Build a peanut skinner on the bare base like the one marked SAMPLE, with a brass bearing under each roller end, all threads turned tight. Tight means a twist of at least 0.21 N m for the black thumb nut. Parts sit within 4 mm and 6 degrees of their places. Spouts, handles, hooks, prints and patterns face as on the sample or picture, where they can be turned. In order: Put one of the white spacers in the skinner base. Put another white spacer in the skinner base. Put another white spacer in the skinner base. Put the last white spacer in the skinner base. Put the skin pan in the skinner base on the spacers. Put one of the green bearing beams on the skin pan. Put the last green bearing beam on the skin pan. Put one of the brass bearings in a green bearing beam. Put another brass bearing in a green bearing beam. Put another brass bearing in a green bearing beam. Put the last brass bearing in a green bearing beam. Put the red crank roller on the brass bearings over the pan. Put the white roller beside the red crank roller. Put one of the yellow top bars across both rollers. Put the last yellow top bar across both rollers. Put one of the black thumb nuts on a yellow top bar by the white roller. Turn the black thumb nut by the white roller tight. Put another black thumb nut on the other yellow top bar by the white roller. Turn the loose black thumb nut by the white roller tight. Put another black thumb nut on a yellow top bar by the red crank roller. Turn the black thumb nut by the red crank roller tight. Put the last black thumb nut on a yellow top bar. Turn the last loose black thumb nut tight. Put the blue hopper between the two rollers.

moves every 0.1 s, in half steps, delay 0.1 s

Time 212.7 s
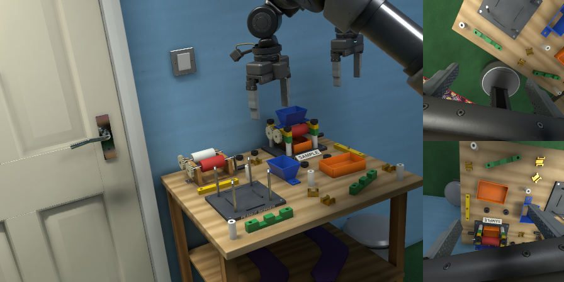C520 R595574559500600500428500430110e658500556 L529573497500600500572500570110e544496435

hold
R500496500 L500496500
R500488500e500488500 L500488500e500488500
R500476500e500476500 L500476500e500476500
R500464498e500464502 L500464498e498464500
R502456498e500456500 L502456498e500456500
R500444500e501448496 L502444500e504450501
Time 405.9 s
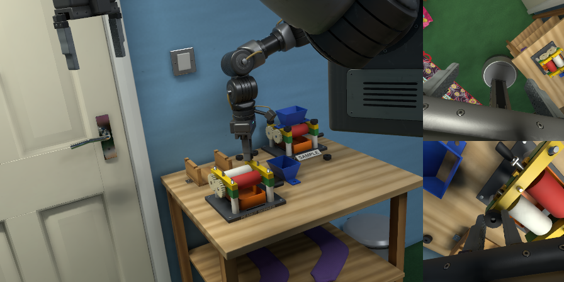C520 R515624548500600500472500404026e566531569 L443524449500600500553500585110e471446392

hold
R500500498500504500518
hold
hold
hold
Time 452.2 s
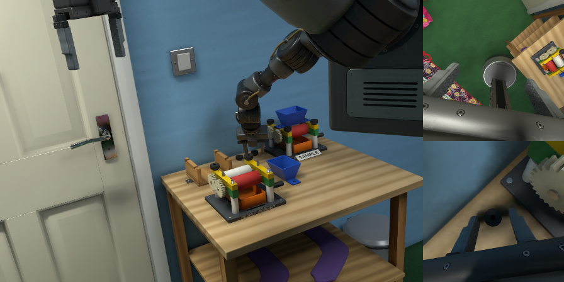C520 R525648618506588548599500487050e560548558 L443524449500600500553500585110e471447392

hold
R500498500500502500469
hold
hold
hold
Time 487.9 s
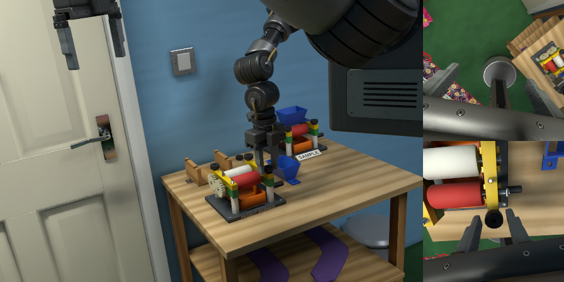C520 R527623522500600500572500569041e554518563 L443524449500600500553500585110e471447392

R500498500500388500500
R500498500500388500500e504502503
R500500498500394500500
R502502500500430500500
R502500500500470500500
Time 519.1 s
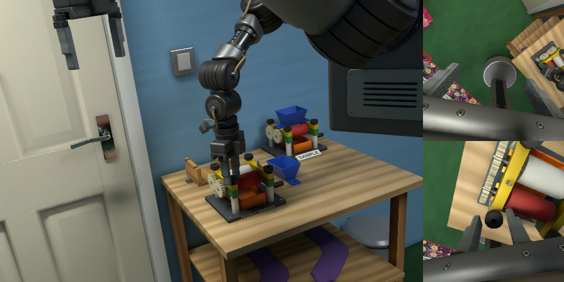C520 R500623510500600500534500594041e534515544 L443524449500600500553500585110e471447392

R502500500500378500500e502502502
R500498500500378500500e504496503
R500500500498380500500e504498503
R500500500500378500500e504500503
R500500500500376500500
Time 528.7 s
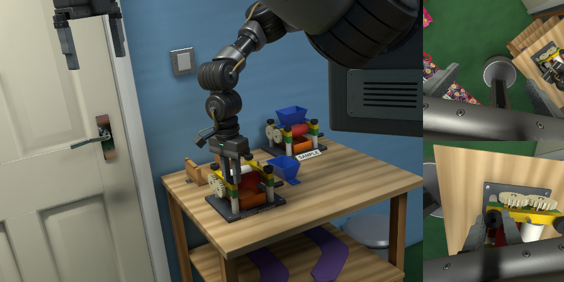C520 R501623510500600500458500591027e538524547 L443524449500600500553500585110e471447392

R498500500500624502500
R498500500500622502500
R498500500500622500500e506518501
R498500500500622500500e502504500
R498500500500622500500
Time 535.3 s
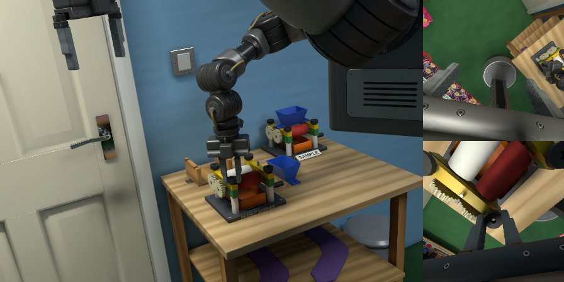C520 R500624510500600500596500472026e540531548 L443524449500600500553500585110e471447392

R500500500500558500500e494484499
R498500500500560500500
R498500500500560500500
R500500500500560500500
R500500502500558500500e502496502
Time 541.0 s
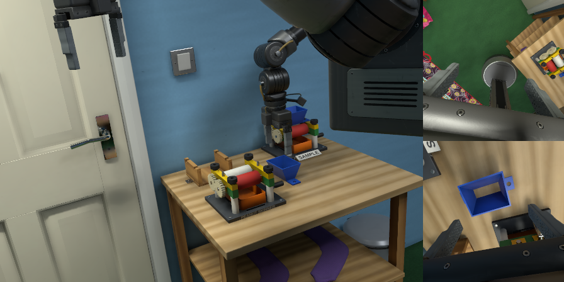C520 R542625562500600499539499408110e591523579 L443524449500600500553500585110e471447392

R510546510502492498500
R502528502
R500512500
hold
hold
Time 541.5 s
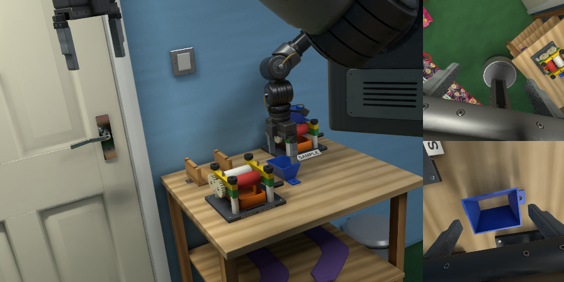C520 R544634565500600500544500410110e590527579 L443524449500600500553500585110e471447392

R500500498
R500502500
R498516500
R498528500500502502500e491512496
R500532498
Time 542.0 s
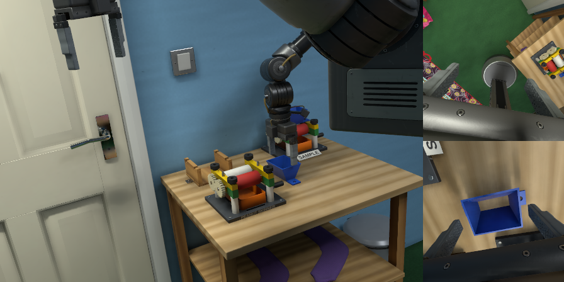C520 R544637564500600500544500410110e589528578 L443524449500600500553500585110e471447392

R500526500500502500500
R500516500
R500510498
hold
R500502500
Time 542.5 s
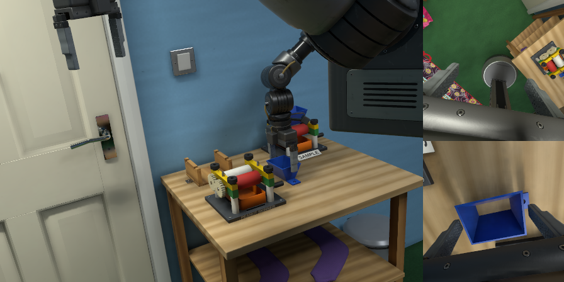C520 R544640564500600500543500410110e588530577 L443524449500600500553500585110e471447392

hold
hold
hold
R500500498500500500478
hold
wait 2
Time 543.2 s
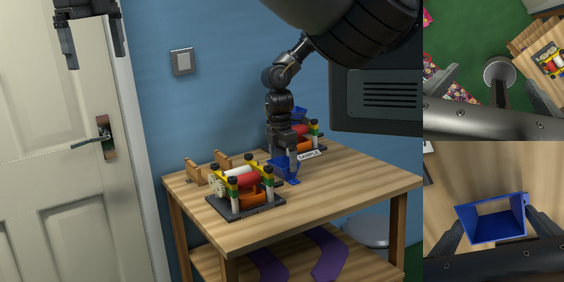C520 R544641564500600500543500410093e588530577 L443524449500600500553500585110e471447392

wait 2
R500498500
R500496500
R500484500500496500500
R500466500500486500500
R498448500500474500500
R496434497500464500500
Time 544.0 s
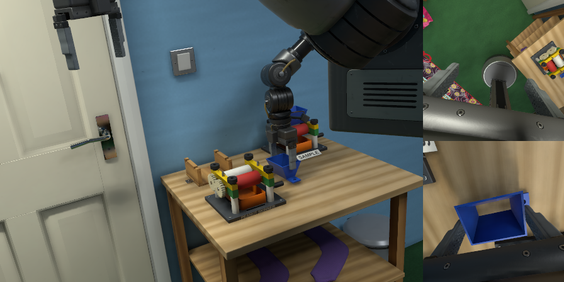C520 R544635564500600500551500414093e589527578 L443524449500600500553500585110e471447392

R495428493500460500500
R492426490500460500500
R488428487500460500500e495448505
R483430484500458500500
R478432479498458498500
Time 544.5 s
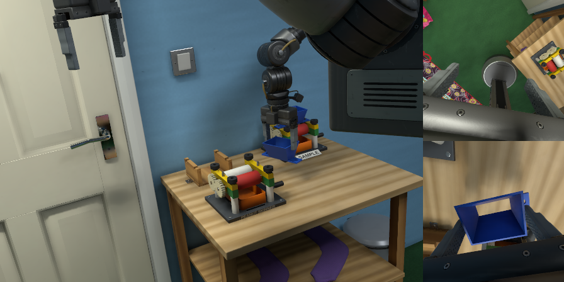C520 R542619562499600500575501433093e590515580 L443524449500600500553500585110e471448392

R473436474498458498500
R468442469500458500500
R463448464500458500500
R458456458500460500500
R453466453500460500500
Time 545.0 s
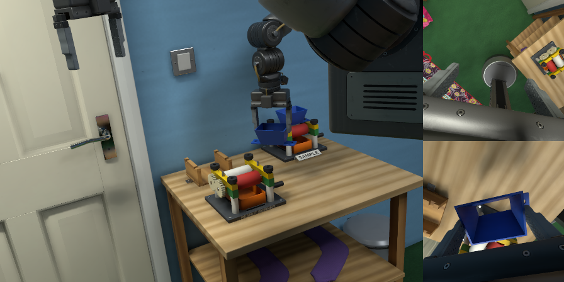C520 R535605555500600500593500464093e582506578 L443524449500600500553500585110e472447392

R449478450500458500500
R447486450500458500500
R445494450500458500500e431490469
R446502448500460500500e431494467
R446510448500458502500e432500463
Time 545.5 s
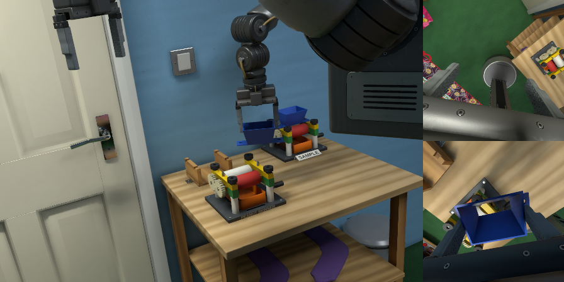C520 R520600542500600500600500502093e566504571 L443524449500600500553500585110e471447392

R449518450500458502500
R451522453500460500500
R456528456500462500500
R464530466500468500500
R478528479500478502500
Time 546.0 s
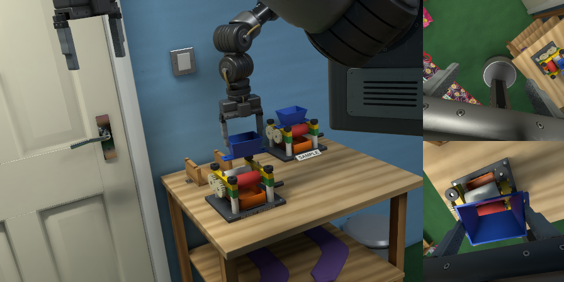C520 R510606531500600500595500533093e552507562 L443524449500600500553500585110e471447392

R490520490500488502500
R498510498
hold
hold
hold
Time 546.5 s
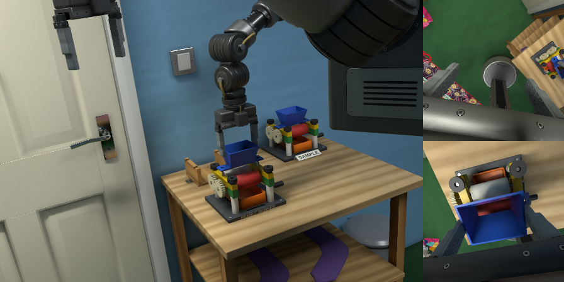C520 R508609529500600500592500540093e550509561 L443524449500600500553500585110e471447392

R500502500
R500506500502500498500
R500510500
R500512500
R500516500
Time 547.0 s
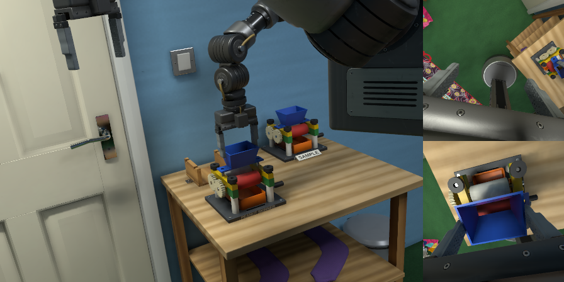C520 R508611529500600501592499540093e549510560 L443524449500600500553500585110e471447392

R500518500
R500518500
R500514500
R500508498
hold
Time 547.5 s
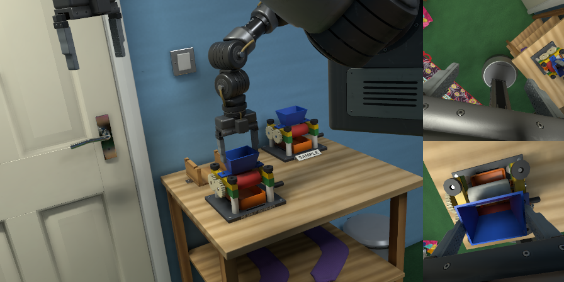C520 R508615529500600501592499540093e549513560 L443524449500600500553500585110e471447392

hold
R500500500500498500517
hold
hold
hold
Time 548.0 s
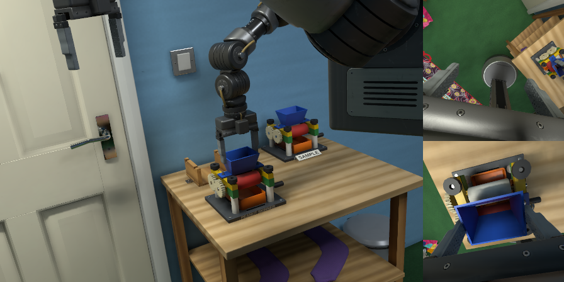C520 R508615529500600501591500541093e549513560 L443524449500600500553500585110e471447392

hold
hold
hold
hold
R502488500
R502468500
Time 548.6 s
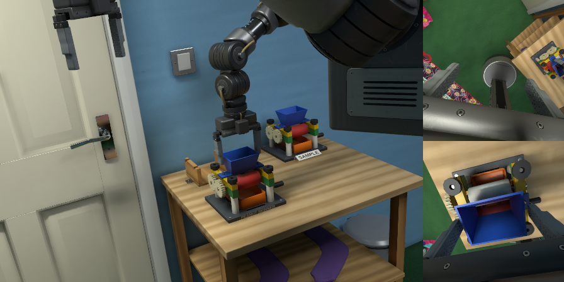C520 R508615529500600501591500541110e549513560 L443524449500600500553500585110e471447392

R504444489
R513426468
R521424447e493444492
R528438436
R528458436
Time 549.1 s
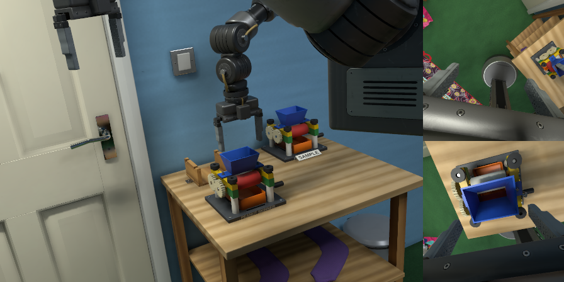C520 R511600522499600501591500541110e549502559 L443524449500600500553500585110e471447392

R523474448498500498500
R515484466
R507494485
hold
hold
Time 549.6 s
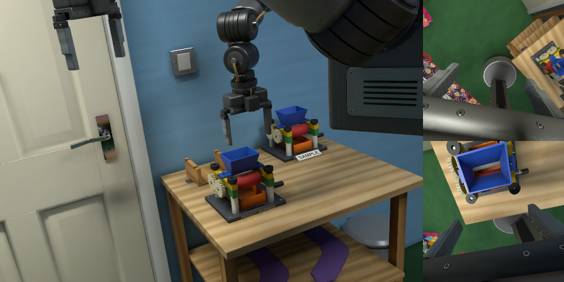C520 R515595513500600500591500540110e547500557 L443524449500600500553500585110e471447392

hold
hold
hold
hold
hold
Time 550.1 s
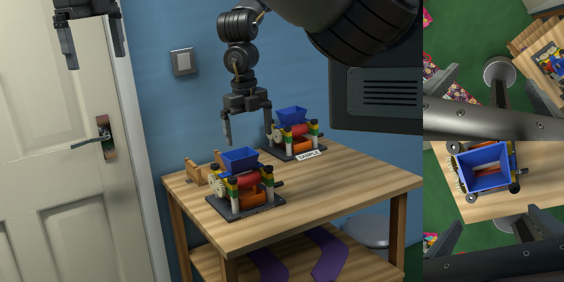C520 R515595513500600500591499541110e547500557 L443524449500600500553500585110e471447392

hold
hold
hold
hold
hold
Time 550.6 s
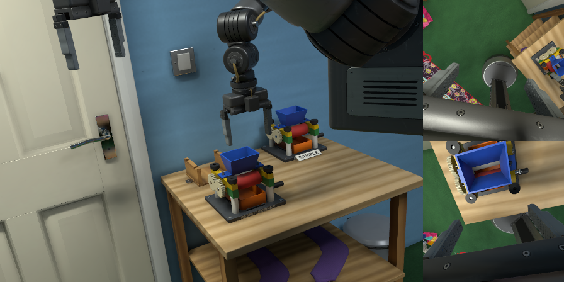C520 R515595513500600500591499541110e547500557 L443524449500600500553500585110e471447392

done
